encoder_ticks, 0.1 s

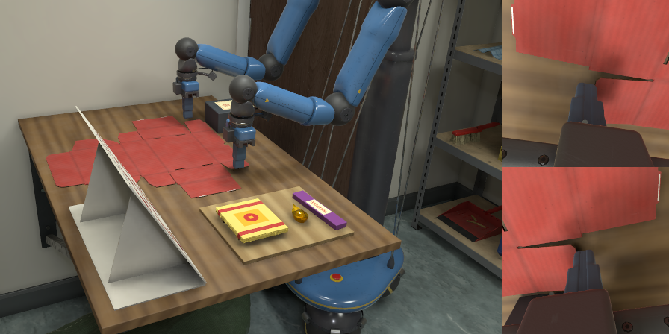R joints 0 18 94 2 -112 -1, 535 -211 37, 0 3 -100, 2 -100 -3, 0. L joints -2 17 96 2 -113 3, 526 197 37, 0 -3 -100, 2 -100 3, 0. Torso joints 645. Base. Camera 1132 1492 738, -40 -80 -44, -90 42 5
2053,2253,3117,2072,772,2037,0,2030,2237,3142,2070,766,2087,0,645,0,0,2048

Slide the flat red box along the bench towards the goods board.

2062,2241,3092,2076,814,2027,0,2043,2225,3115,2078,806,2076,0,645,0,0,2048
